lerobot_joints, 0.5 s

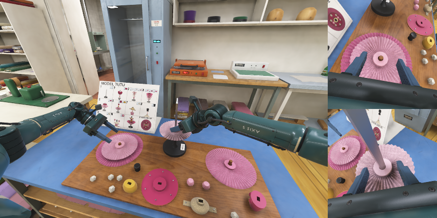R joints 88 12 -96 72 -90 34 0, 602 111 163, 38 66 -65, 87 -50 0, 66. L joints 70 60 -79 45 -43 86 -102, 522 428 93, 14 -75 -65, -98 -19 0, 70. Torso joints 392. Base. Camera 117 28 526, 83 26 -49, 30 -95 0
{"right_j1.pos": 88.0, "right_j2.pos": 12.2, "right_j3.pos": -96.1, "right_j4.pos": 72.4, "right_j5.pos": -90.3, "right_j6.pos": 33.6, "right_j7.pos": 0.5, "right_grip.pos": 60, "left_j1.pos": 69.9, "left_j2.pos": 59.6, "left_j3.pos": -79.2, "left_j4.pos": 45.0, "left_j5.pos": -43.0, "left_j6.pos": 85.9, "left_j7.pos": -101.7, "left_grip.pos": 63, "t1.pos": 391.7, "forward.pos": 0.0, "left.pos": 0.0, "turn_left.pos": 0.0}

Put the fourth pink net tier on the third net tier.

{"right_j1.pos": 84.0, "right_j2.pos": 28.3, "right_j3.pos": -88.7, "right_j4.pos": 80.5, "right_j5.pos": -77.4, "right_j6.pos": 40.2, "right_j7.pos": -23.5, "right_grip.pos": 62, "left_j1.pos": 67.7, "left_j2.pos": 58.0, "left_j3.pos": -78.9, "left_j4.pos": 41.9, "left_j5.pos": -42.3, "left_j6.pos": 85.7, "left_j7.pos": -104.5, "left_grip.pos": 63, "t1.pos": 391.8, "forward.pos": -0.1, "left.pos": 0.0, "turn_left.pos": 0.0}
